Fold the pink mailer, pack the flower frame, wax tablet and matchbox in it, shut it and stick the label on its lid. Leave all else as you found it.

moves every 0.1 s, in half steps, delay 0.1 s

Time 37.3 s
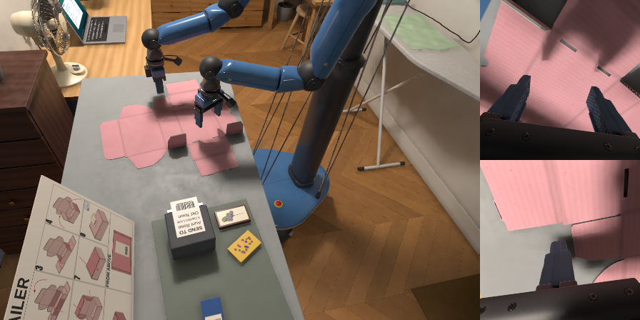C550 R427705512500600500536500407000e498621540 L480696462494599510426502433081e564637457

L471552494502554506500
L484540495501532504500
L496528498501510502500
L501526502
L501526502
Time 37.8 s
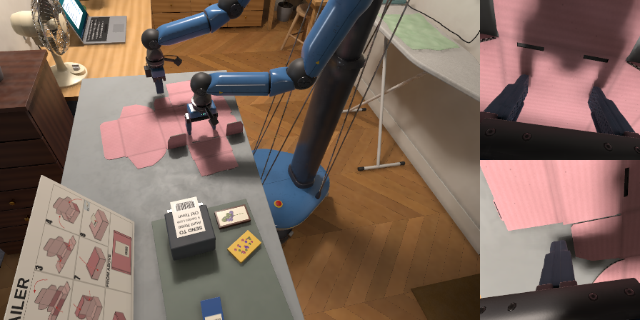C550 R427705512500600500536500407000e498621540 L474707461495599513407500464086e556635456

L503528500
hold
hold
L504528502500500500500
hold
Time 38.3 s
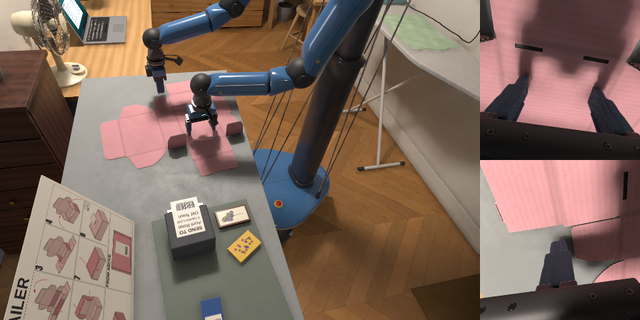C550 R427704512500600500536500407000e498621540 L474708461495599513407500464086e555635456

hold
hold
R493504497
R492506496
R492504496
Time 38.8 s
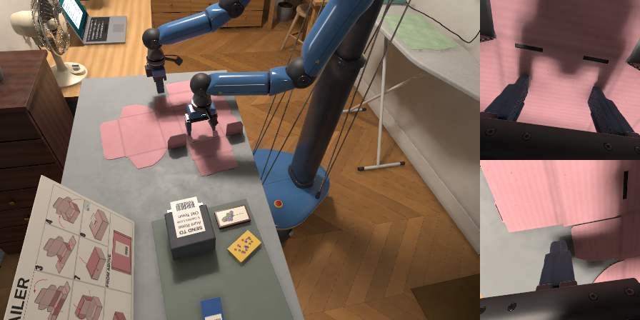C550 R427704512500600500536500407000e497621540 L474708461495599512407500464086e554635456

hold
hold
R495506496
R497520492502498499500
R497532485
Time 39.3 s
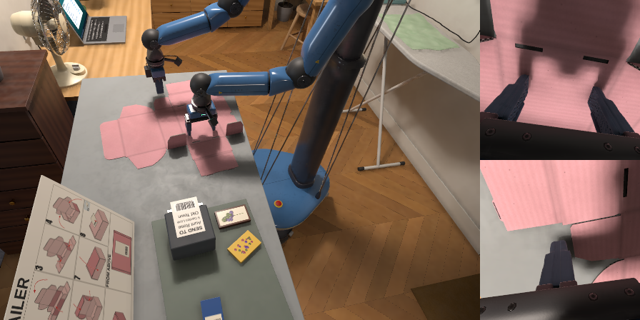C550 R427705512500600500536500407000e496620539 L474708461495599512407500464086e555635456

R499524481
R501508482
R501496487
R501486487
R502476486
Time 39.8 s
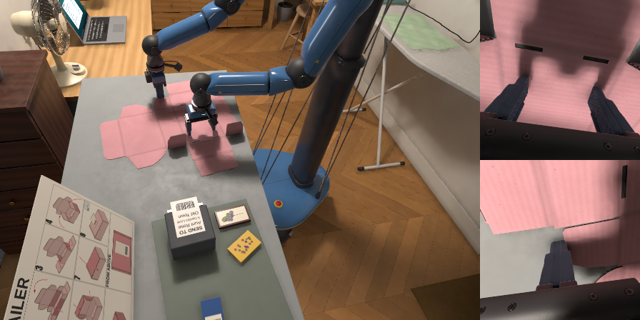C550 R427708509500600501536501407000e494617537 L474708461495599512407500464086e555635456

R504470482
R508464474
R511460465
R514466455
R517474448
